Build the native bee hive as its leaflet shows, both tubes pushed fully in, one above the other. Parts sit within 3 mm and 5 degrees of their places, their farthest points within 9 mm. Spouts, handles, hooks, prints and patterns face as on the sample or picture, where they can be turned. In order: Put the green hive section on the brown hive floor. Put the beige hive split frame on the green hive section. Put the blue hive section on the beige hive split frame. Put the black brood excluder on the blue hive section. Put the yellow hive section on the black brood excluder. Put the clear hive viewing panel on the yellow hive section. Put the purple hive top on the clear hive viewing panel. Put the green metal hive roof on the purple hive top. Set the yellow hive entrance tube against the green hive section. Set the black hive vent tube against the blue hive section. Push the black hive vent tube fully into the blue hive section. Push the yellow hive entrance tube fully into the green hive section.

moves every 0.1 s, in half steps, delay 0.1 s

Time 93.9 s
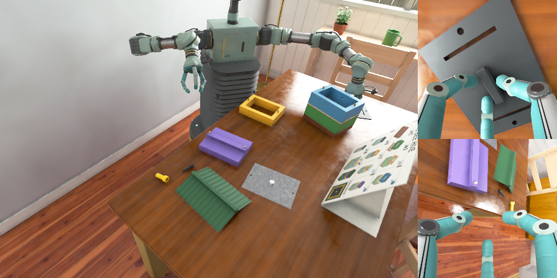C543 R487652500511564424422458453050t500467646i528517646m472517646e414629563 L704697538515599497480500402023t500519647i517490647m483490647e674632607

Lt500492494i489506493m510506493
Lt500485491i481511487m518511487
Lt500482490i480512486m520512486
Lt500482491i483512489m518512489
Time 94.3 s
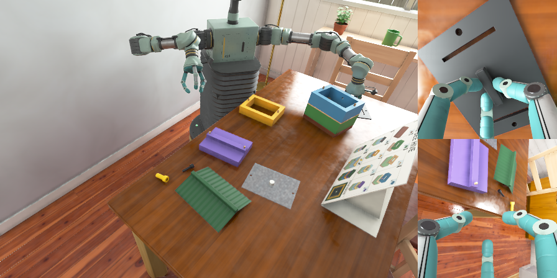C543 R487652500511564424422458453050t500467646i528517646m472517646e414629563 L704697538515599497480500402012t500516645i510492643m490492643e674633607

Li486512490m515512490
Lt500482491m513513491
Li487513490m513513490
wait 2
Li488514490m513514490
hold
L496496501
Lt500481490i488515490m512514490
Lt500482491i483511488m516512488
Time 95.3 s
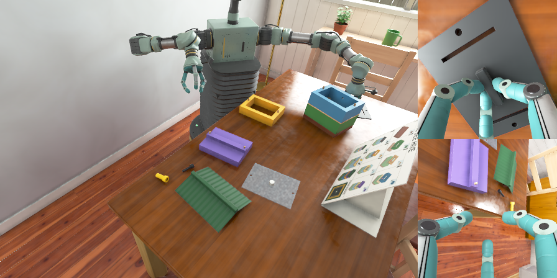C543 R487652500511564424422458453050t500467646i528517646m472517646e414629563 L704697538515599497480500402011t500516645i510492643m491492643e674632607

hold
hold
L498484502t500483491i485512489
L498470502
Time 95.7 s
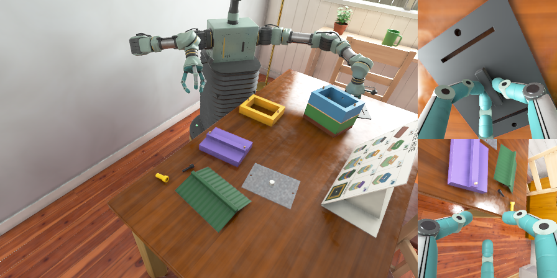C543 R487652500511564424422458453050t500467646i528517646m472517646e414629563 L704697538515599497480500402011t500516645i508492643m491492643e674632607

L500446502
L498424502
L498400502
L498386502i487513490
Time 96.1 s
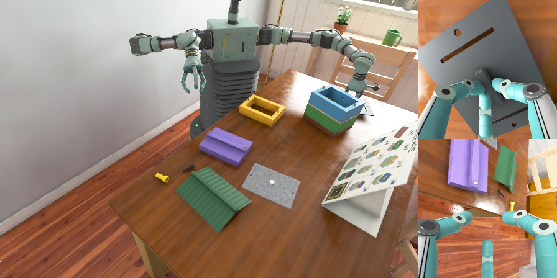C543 R487652500511564424422458453050t500467646i528517646m472517646e414629563 L704687538515599497480500402010t500516645i508492643m492492643e674628607

L498394500
L498414502
L498446502i486512489
L498470502
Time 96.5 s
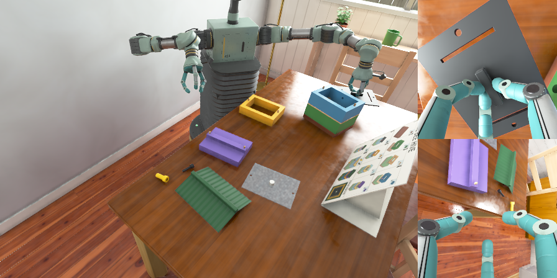C543 R487652500511564424422458453050t500467646i528517646m472517646e414629563 L704673538515599497480500402010t500516645i508492643m492492643e672620606

hold
hold
hold
L503476506500506500500
L508454511500512500500
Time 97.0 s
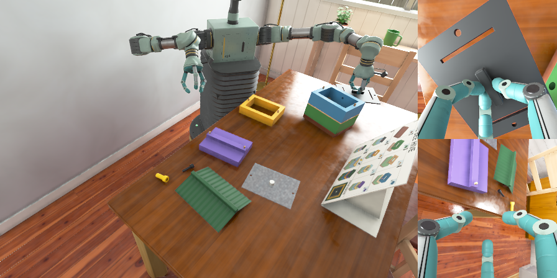C543 R487652500511564424422458453050t500467646i528517646m472517646e414629563 L704672538515599497479500402010t500516645i507492643m492492643e671619606

L510420513498522500500
L506398509498530500500
L482386491496538501500
L455392471498542500500
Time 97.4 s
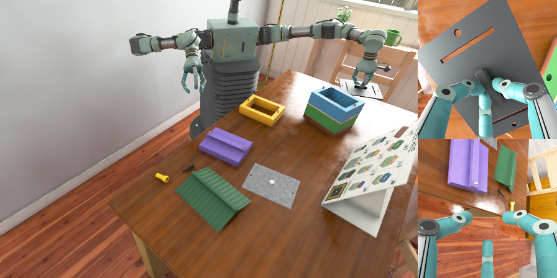C543 R487652500511564424422458453050t500467646i528517646m472517646e414629563 L705658539514599494466499406010t500516645i507492643m492492643e669613606

L423418448498544502500
L402446433498544502500
L391472424496544503500
L386486421496546503500
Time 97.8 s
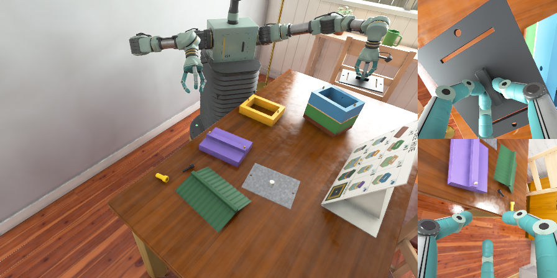C543 R487652500511564424422458453050t500467646i528517646m472517646e414629563 L694648530511599491447498415010t500516645i507492643m492492643e663607600

L386492421496546503500
L386496421498544502500
L388496423498544502500
L393500426498540502500
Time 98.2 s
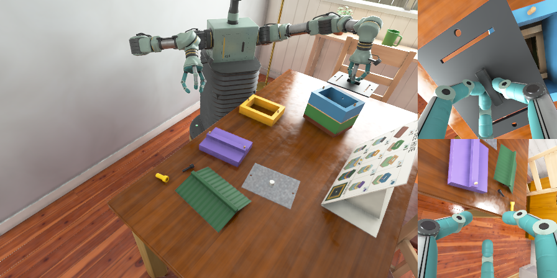C543 R487652500511564424422458453050t500467646i528517646m472517646e414629563 L676648517507599487427496431010t500516645i507492643m492492643e657606591

L414508441498534502500
L437518460498524502500
L464516479
L483510493
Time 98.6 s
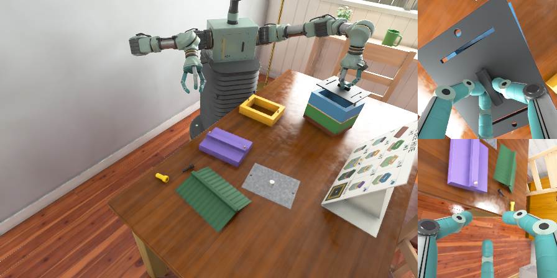C543 R487652500511564424422459453050t500467646i528517646m472517646e414629563 L663649508504599486416495445010t500516645i507492643m492492643e651607584

hold
hold
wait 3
L501498504
L503498504
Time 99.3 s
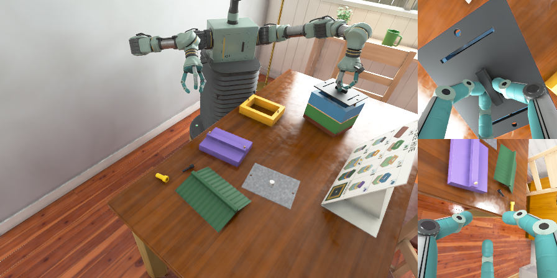C543 R487652500511564424422458453050t500467646i528517646m472517646e414629563 L661651507503599485416495447010t500516645i507492643m492492643e651607584

hold
L501498504
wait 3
L499498504
L499502504498502500500
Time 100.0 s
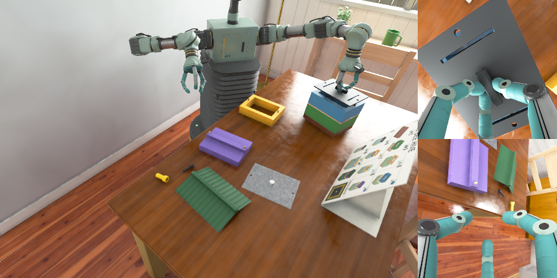C543 R487652500511564424422458453050t500467646i528517646m472517646e414629563 L662651507503599485416495447010t500516645i507492643m492492643e652607584

L500506502
L500510502
L498510502
L498512502
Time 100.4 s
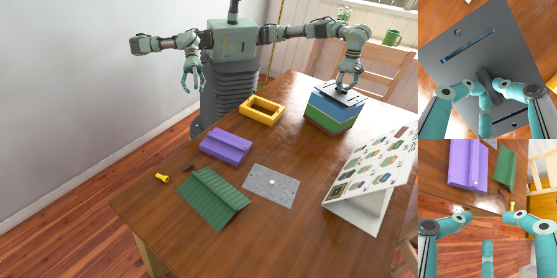C543 R487652500511564424422458453050t500467646i528517646m472517646e414629563 L662653507503599484415494447010t500516645i507492643m492492643e653608585

L498512502
L499512504
L499512504
L501512504
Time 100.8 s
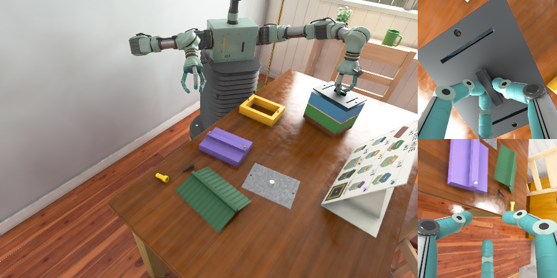C543 R487652500511564424422458453050t500467646i528517646m472517646e414629563 L661655507503599484415494447010t500516645i507492643m492492643e654610585

L500512502
L500512502
L498510502
L499508504
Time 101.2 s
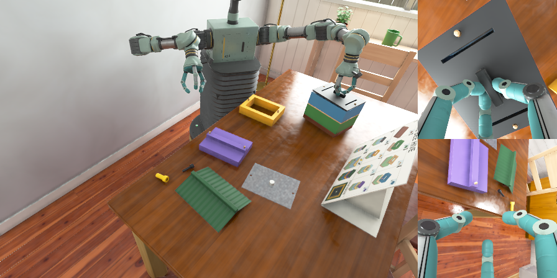C543 R487652500511564424422458453050t500467646i528517646m472517646e414629563 L661657507503599485415494447010t500516645i507492643m493492643e654611585

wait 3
Lt500484492i488511491m512511491
Lt500493496i495505496m506505496
L500498502t500501500i501500500m499500500
Lt500502500i501499500m498499500
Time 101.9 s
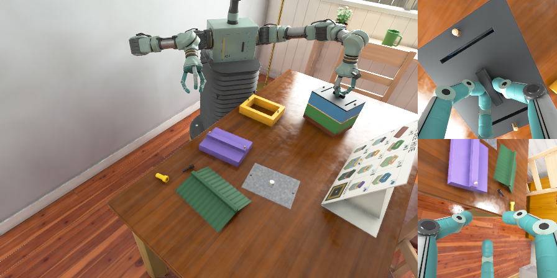C543 R487652500511564424422458453050t500467646i528517646m472517646e414629563 L661658507503599484415494447011t500517645i508491643m492491643e655611586

Lt500503500i502499500m498499500
Lt500503500i503498500m497498500
Lt500510500i513495502m488495502
Lt500513501i518493503m482493503
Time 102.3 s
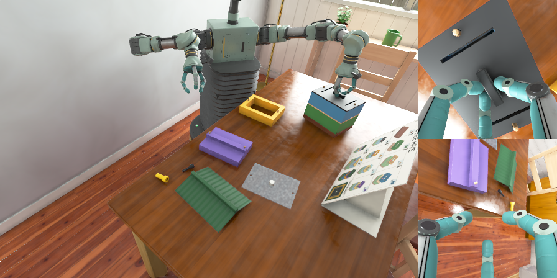C543 R487652500511564424422458453050t500467646i528517646m472517646e414629563 L661658507503599484415494447021t500522646i512489643m488489643e655611586

Lt500511501i516494503m484494503
Li510496502m485495503
Lt500503500i505498501m487495503
Li503499501m487495503
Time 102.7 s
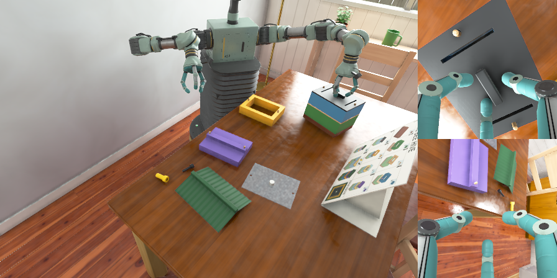C543 R487652500511564424422458453050t500467646i528517646m472517646e414629563 L661657507503599484415494447047t500533646i528483646m476485645e655611586

Lt500501500m487495503
Lm487495503
Lm487494503
L501502504
Lm488494503
L501496504m488494503
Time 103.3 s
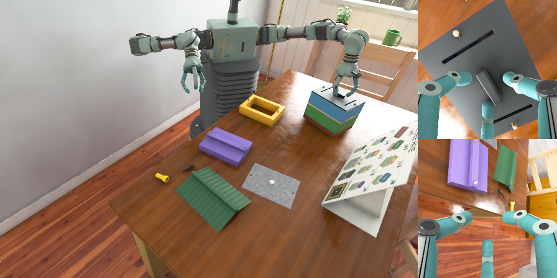C543 R487652500511564424422459453050t500467646i528517646m472517646e414629563 L661657507503599484415494447052t500534646i529483647m470484645e654611585

L501488506m489494503
L492472511498498502500
L477458518m494496502
L446454531494494501500m502501500
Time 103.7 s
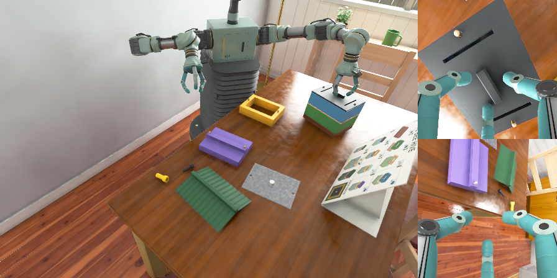C543 R487652500511565424422458453050t500467646i528517646m472517646e414629563 L661655507502599485415494447059t500534646i529483647m461479648e654609586

L414466544492488501500m508504499
L387482555490484502500m509504498
L372494561488482504500
L366502564488482504500m504502499
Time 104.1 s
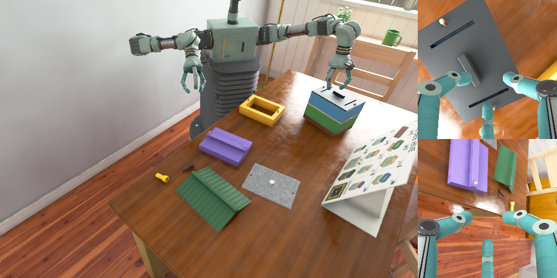C543 R487652500511564424422458453050t500467646i528517646m472517646e414629563 L648650513503598481419491442054t500534646i529483647m468482647e659607594

L363510565488482504500
L363522565489480506500
L364532564489480506500
L368544564489480506500
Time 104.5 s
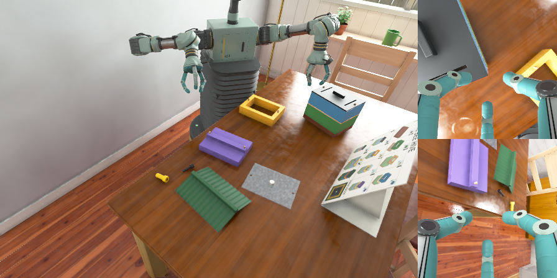C543 R487652500511564424422458453050t500467646i528517646m472517646e414629563 L626652523504597474425486435052t500534646i529483647m470483647e661608596

L370552561487482506500
L374560561487482508500
L378566558487482508500
L382574557489482508500
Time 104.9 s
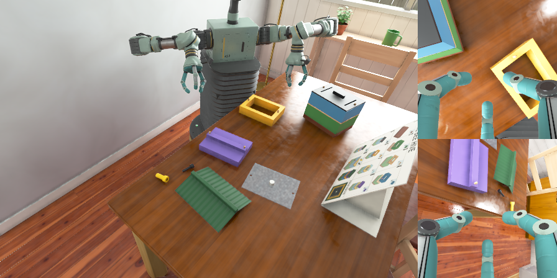C543 R487652500511564424422458453050t500467646i528517646m472517646e414629563 L605661532504595468433479429052t500534646i529483647m470483647e659612591

L389580554489482508500
L408580543491484508500
L436576531493488505500
L464558518
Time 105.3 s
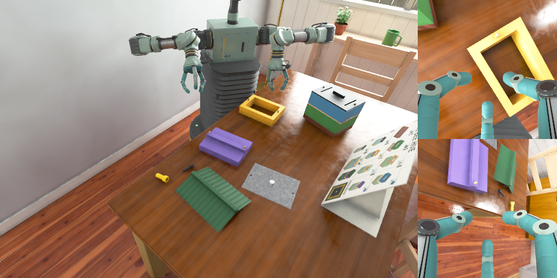C543 R487652500511564424422459453050t500467646i528517646m472517646e414629563 L588673539504593463440472425052t500534646i529483647m470483647e652617581

L485534510498496502500
hold
hold
hold
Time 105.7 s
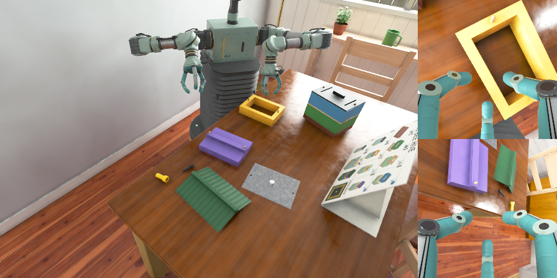C543 R487652500511564424422459453050t500467646i528517646m472517646e414629563 L585679541504592462442471424052t500534646i529483647m470483647e651620578

L500498502
hold
hold
L502498500
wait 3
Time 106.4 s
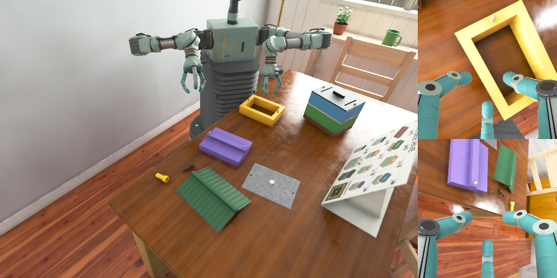C543 R487652500511564424422459453050t500467646i528517646m472517646e414629563 L585679540504592462442471424052t500534646i529483647m470483647e651620578

L502500502
L504512501
L506528499
L508550497
L510566496
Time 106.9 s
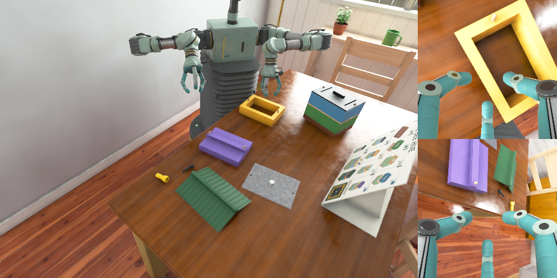C543 R487652500511564424422459453050t500467646i528517646m472517646e414629563 L586683540504592462442471424052t500534646i529483647m470483647e651623578

L510566496
L510558498498500500500
L508544499
L506534499
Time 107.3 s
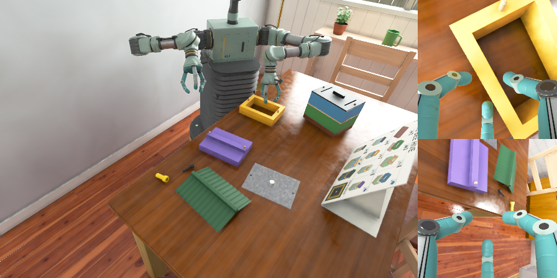C543 R487652500511564424422459453050t500467646i528517646m472517646e414629563 L587693539504592462443471424052t500534646i529483647m470483647e652630577

L504520499
L502510500
hold
hold
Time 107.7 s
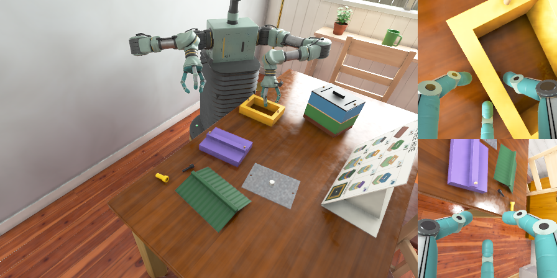C543 R487652500511564424422459453050t500467646i528517646m472517646e414629563 L587696539504592461443470424052t500534646i529483647m471483647e653632577

hold
Lt500492500i493505500m507504500
Lt500488500i489507500m510506500
Lt500488500i489507500m510506500
Lt500491500m508504500
Lt500496498i495503497m506504497
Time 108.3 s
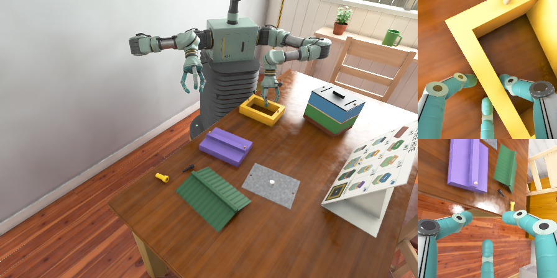C543 R487652500511564424422459453050t500467646i528517646m472517646e414629563 L587696539504592461443470424033t500525647i519489647m478486647e653632577

Lt500489494i487507491m514510491
Lt500482489i479512485m522515485
Lt500481490i483512489m517514489
Lt500478489i489513493m511513493
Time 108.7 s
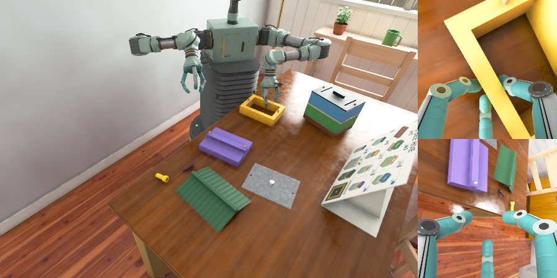C543 R487652500511564424422459453050t500467646i528517646m472517646e414629563 L587696539504592462443471424018t500524646i508490641m491489641e653632577

Lt500477489i495513496m503512497
Lt500478490i496514496m502513497
Lt500479490i497515495
hold
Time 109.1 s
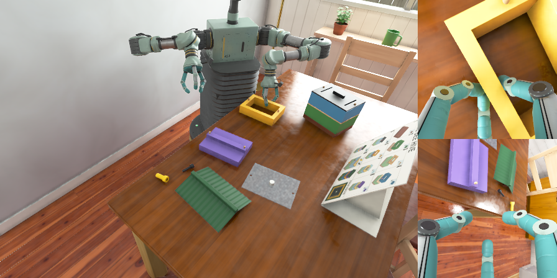C543 R487652500511564424422459453050t500467646i528517646m472517646e414629563 L587696539504592462443471423016t500524646i507491641m493490641e652632577

Lt500478489i498516495m501514496
Lm500514497
Lt500477489i499516495m499514497
L501496504
L501486504i500517496m497514498
L501472504
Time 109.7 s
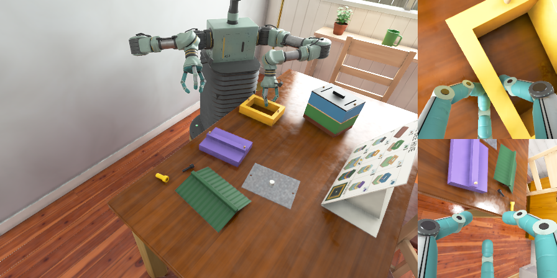C543 R487652500511564424422459453050t500467646i528517646m472517646e414629563 L587696539504592462442471423016t500525646i507491641m493491641e652631577

L500446502t500476488i502518496m496515498
L500424502
L500398500i502517496m495515498
L502386502
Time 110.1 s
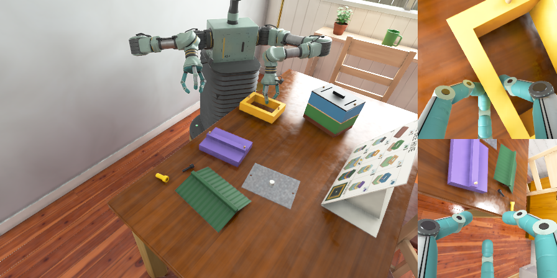C543 R487652500511564424422459453050t500467646i528517646m472517646e414629563 L587689539504592462442471424016t500525646i507492642m493491642e652625578

L500392502
L501414504
L501446504
hold
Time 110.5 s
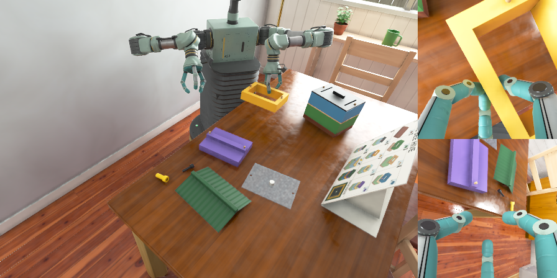C543 R487652500511564424422458453050t500467646i528517646m472517646e414629563 L587673539504592462442471424016t500525646i507492642m492491642e652616581

hold
hold
hold
L517486491498502502500t500475487m495516498
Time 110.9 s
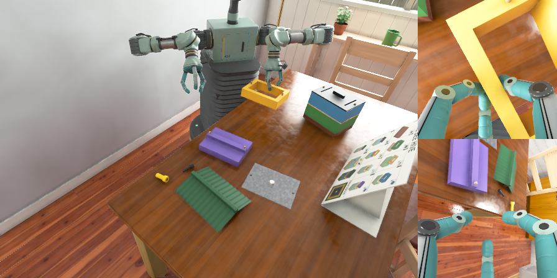C543 R487652500511564424422459453050t500467646i528517646m472517646e414629563 L587671539504592462442471423016t500525646i507492642m492491642e652615581

L535474478498504502500
L560458460498506502500
L581446447498510500500
L595436436500512500500
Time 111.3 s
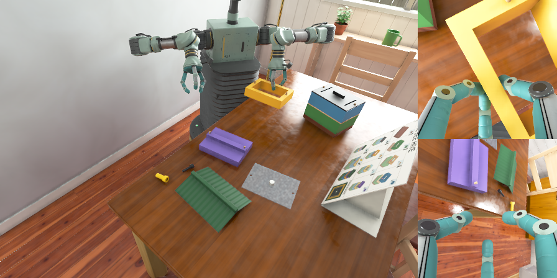C543 R487652500511564424422459453050t500467646i528517646m472517646e414629563 L595667534503592462440471425016t500525646i507492642m492491642e656615586

L605432433500514500500
L609432432500514500500
L613434435500514500500
L618438441500514498500
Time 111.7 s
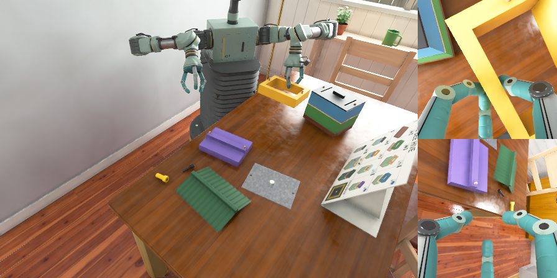C543 R487652500511564424422458453050t500467646i528517646m472517646e414629563 L611657523500593463435472429016t500525646i507492642m492491642e661612593

L623442448500514498500
L629450459500516498500
L635458468498516500500
L639468482498516500500
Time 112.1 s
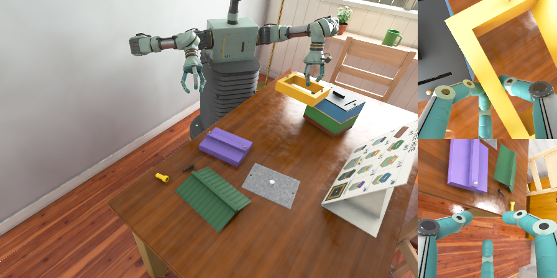C543 R487652500511564424422458453050t500467646i528517646m472517646e414629563 L631649515498593464429474435016t500525646i507492642m492491642e663610597

L642476491498514500500
L642482503500514498500
L644488511500514498500
L640494516500514498500
